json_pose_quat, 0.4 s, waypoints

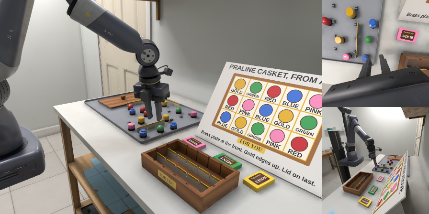R 496 -213 95, 17 4 -98, 31 -95 1, 26. Base. Camera 9 -754 393, 65 68 -34, 72 -69 1
{"arm": {"position": [0.496, -0.213, 0.095], "rotation": [0.007, -0.984, -0.155, -0.089], "gripper": 0.026}, "base": [0.000, 0.000, 0.000]}

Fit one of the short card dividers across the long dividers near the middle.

{"arm": {"position": [0.524, -0.150, 0.096], "rotation": [-0.008, -0.995, 0.032, -0.090], "gripper": 0.030}}
